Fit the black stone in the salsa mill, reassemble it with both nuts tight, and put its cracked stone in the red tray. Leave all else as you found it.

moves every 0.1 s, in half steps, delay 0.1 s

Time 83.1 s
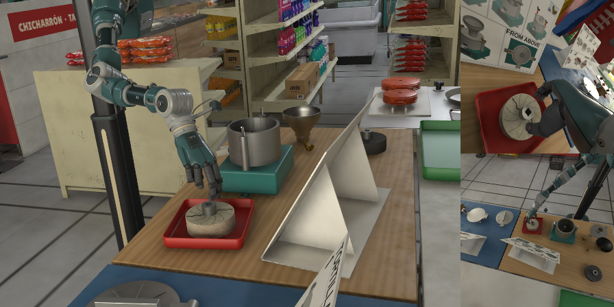C521 R472620510500600500547500412058t514510625i523583626m506583625r490540563l478540557e402567591

Rr500500502
R501496506t500501500r500500502l501500501
R515486519
R531474534500498500500
R548464549500494500500
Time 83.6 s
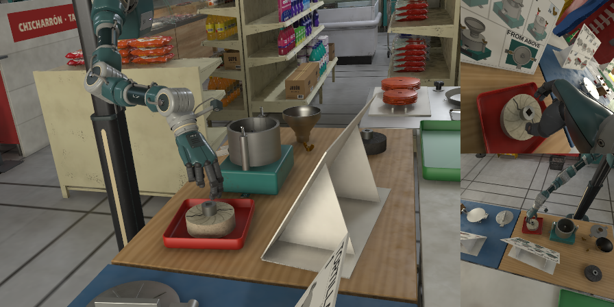C521 R474619511500600500547500412058t515511625i523583626m506583625r490540566l479539559e402567591

R563458561500494500500
R568454566500494500500
R570456567500492500500
R569458569500492500500
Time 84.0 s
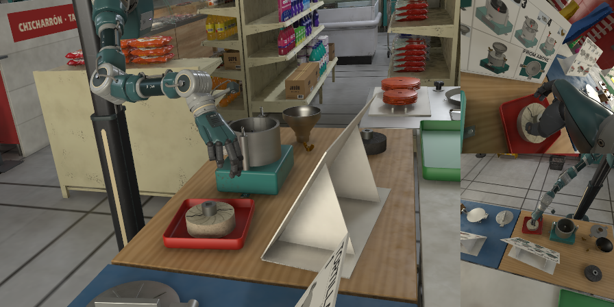C521 R487611523500600500551500414057t515511625i523583626m506583625r490540566l479539559e406569593

R569460569500492500500
R571462569500490500500
R571466571500490500500
R573468571500490500500
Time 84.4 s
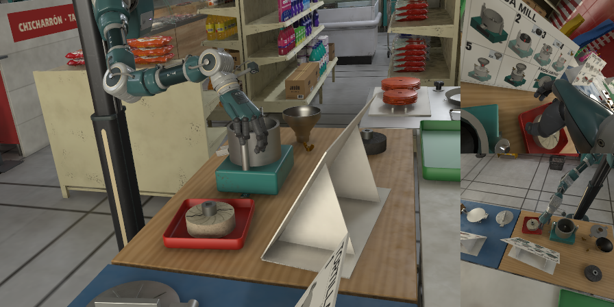C521 R505602539500600500557500418057t515511625i523583626m506583625r490540566l479539559e418569596

R573472571500490500500
R573476571500490500500
R575484574502490500500
R575494574502490500500
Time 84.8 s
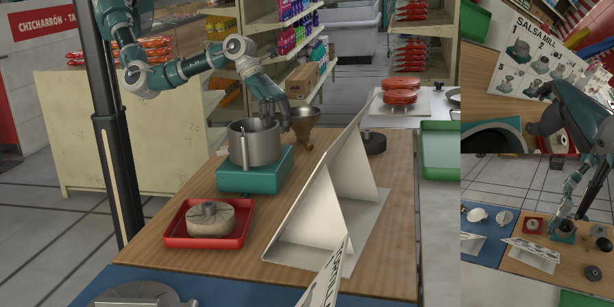C521 R520597552500600499562500422057t515511625i523583626m506583625r490540566l479539559e428569599

R575504574500490498500
R569520569498492498500
R562540563498494500500
R548562551500494500500
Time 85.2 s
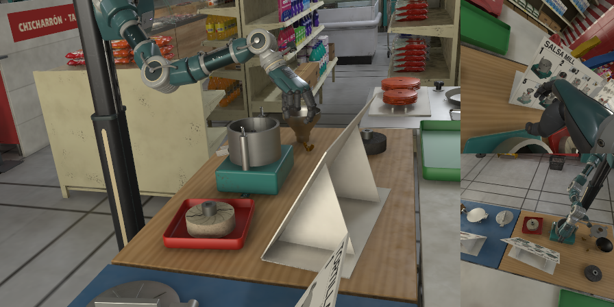C521 R537598567500600500568500426057t515511625i523583626m506583625r490540566l479539559e441568607

R534572536500494498500
R517564519500496498500
R505546509
R499528504
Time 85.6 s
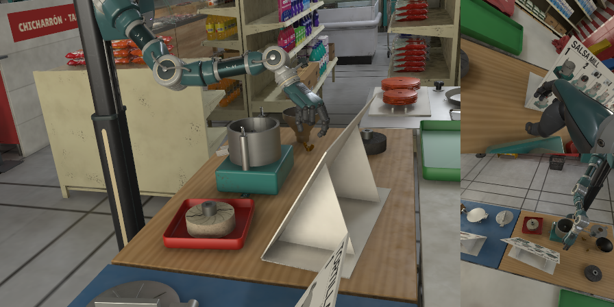C521 R545613575499600500570501429057t515511625i523583626m506583625r490540566l479539559e447569614

R498516502
R498506502498498500500
hold
hold
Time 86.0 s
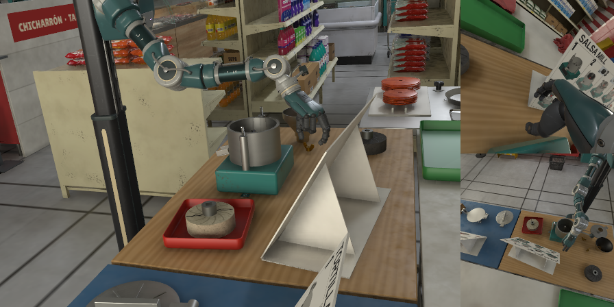C521 R545617575500600500571500430057t515511625i523583626m506583625r490540566l479539559e447570615

hold
hold
hold
R496498501
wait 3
B503501503
B511504511
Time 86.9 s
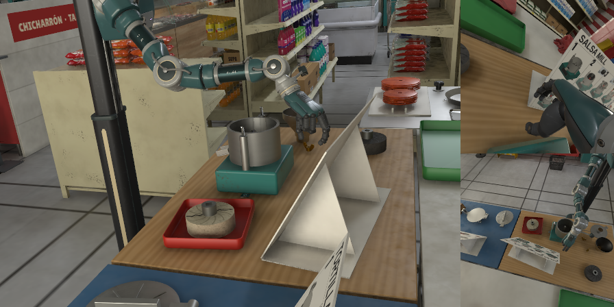C521 R545617575500600500571500430057t515511625i523583626m506583625r490540566l479539559e447570615

B522509522
B533513532
B540516539
B542517542
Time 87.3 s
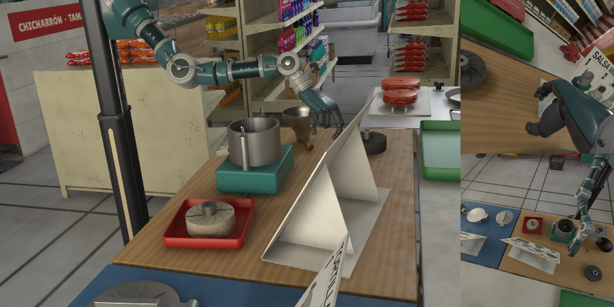C521 R565617589500600500576500435057t515511625i523583626m506583625r490540566l479539559e468569623

B540517540
B534514534
B526510526
B515506516
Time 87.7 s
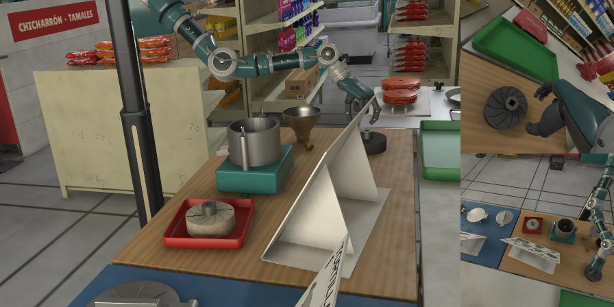C521 R592617613499600499583500444057t515511625i523583626m506583625r490540566l479539559e487570634

hold
hold
hold
hold
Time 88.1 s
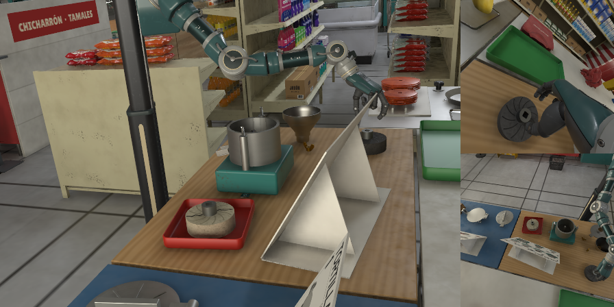C521 R598617619500600499584500446057t515511625i523583626m506583625r490540566l479539559e493570637

hold
hold
hold
hold
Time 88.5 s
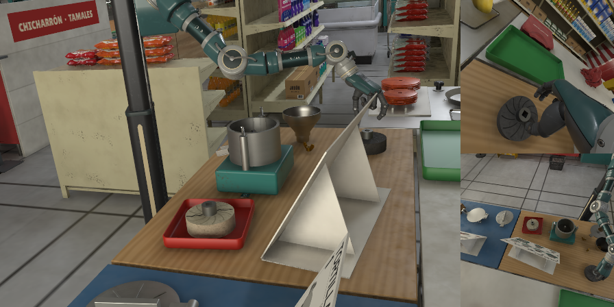C521 R598617619500600499584500446057t515511625i523583626m506583625r490540566l479539559e493570637

hold
hold
R496516501500492500500
R493534503500484500500
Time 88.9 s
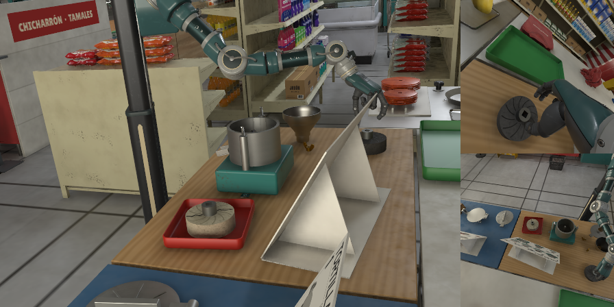C521 R598617619500600499584500446057t515511625i523583626m506583625r490540566l479539559e493570637

R489544502500484500500
R492546501500486498500
R494544501500490498500
R495538503t500502500i500498500m500497500
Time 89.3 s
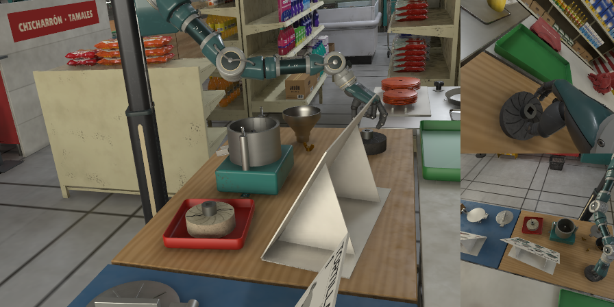C521 R597626619500600499590500456057t515511625i523583626m506583625r490540566l479539559e492571637

R497522504500500500500t500508500i500492500m500491500
R498508502t500511500i500488500m500488500
R498502502t500511500i500488500m500488500
Rt500511500i500487500m500488500
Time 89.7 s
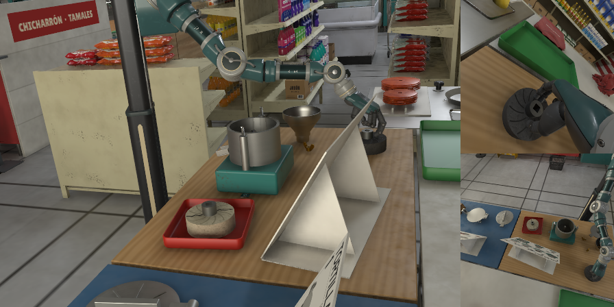C521 R597632619500600500590500457043t515517625i523576626m506575626r490540566l479539559e492571638

Rt500511500i500488500m500488500
Rt500500499i500498499m500498499
R495500503t502515495i499492497m500493496r500500499l500500499
Rt503530489i498486495m499487493r500500497l500500497
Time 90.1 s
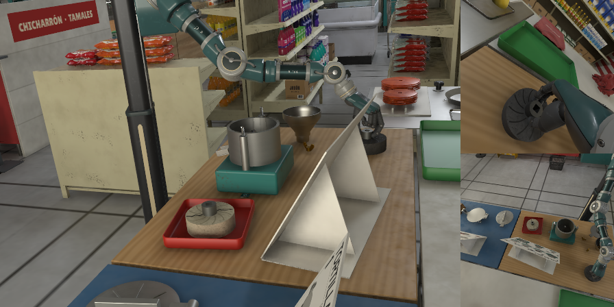C521 R597632618500600500590500457030t514523625i524568627m506568627r490540566l479539559e492571638

R495496503t505539484i497480493m499481491
R497480504t505534487i497481494m499483493r500500497l501501497
R495460503t505535486i497479493m500481492r500500497l501501498
R488438500500502498500t505537484i497478492l501501498
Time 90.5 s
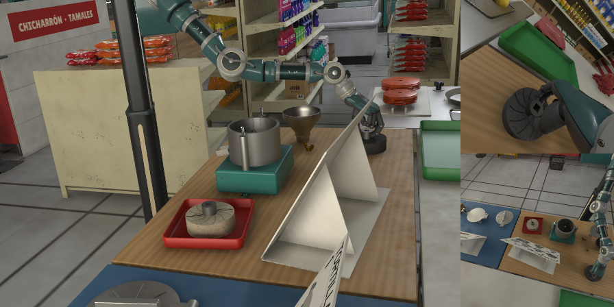C521 R596633619499600500590501457027t514525624i524568626m505567625r490540563l479540556e492571638

R474424496500504498500i496477491m500486493r500500497l500500498
R455408490500508500500i495476491m499490495l500500498
R442404486500510500500r500501497l500500498
R436406485500510500500
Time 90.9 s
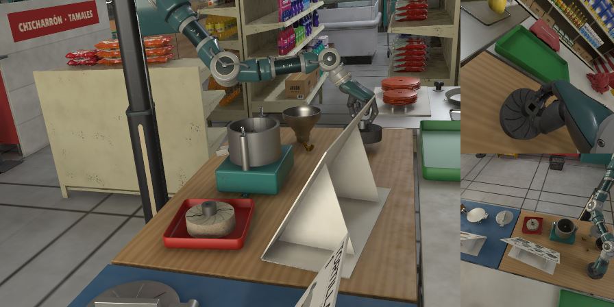C521 R591619618500600500589500454023t514527624i524570626m505561624r490540559l479540554e485574633

R434412485500512500500i497474491r500501498l500501498
R432412484500514500500
R429414486500514500500
R427434487502512502500t503514494i500488496m500491497r500501499
